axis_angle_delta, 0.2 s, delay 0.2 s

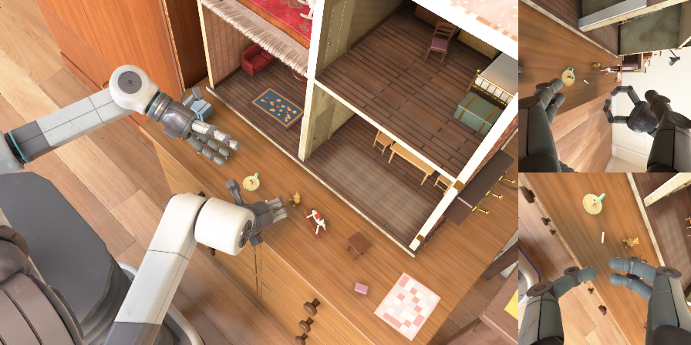R 466 -167 62, 51 15 -85, 81 -42 41, 15, tips 0 -18 130, 12 13 131, -12 13 131. L 502 -20 120, 31 -85 -42, -6 -46 89, 118, tips 0 68 145, 12 -67 147, -12 -67 147. Camera 176 -462 948, 35 37 -86, 71 -70 -1

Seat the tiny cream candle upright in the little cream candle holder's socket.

right position: 0.2 0.3 -0.4; rotation: 0.85 -0.44 0.28 0.2; gripper: 1.1; thumb: 0.0 0.3 -0.1; index: 0.0 0.0 0.0; middle: 0.0 0.0 0.0
left position: 0.0 0.0 0.0; rotation: 0.79 0.06 0.61 0.1; gripper: 11.8; thumb: 0.0 0.0 0.0; index: 0.0 0.0 0.0; middle: 0.0 0.0 0.0
